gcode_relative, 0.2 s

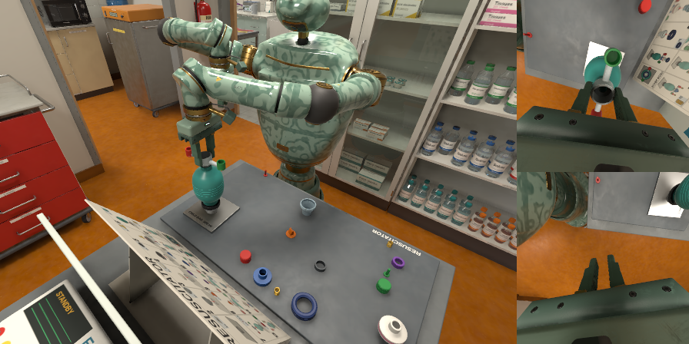R 333 -149 271, 0 0 -100, 94 34 0, 18. L 559 10 227, 0 1 -100, 100 10 0, 39. Base. Camera 925 489 625, -62 -49 -61, -63 77 2

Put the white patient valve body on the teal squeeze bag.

T2 G91 G1 X0.3 Y0.2 Z-4.1 A-0.1 B-0.1 C0.0 S36.3
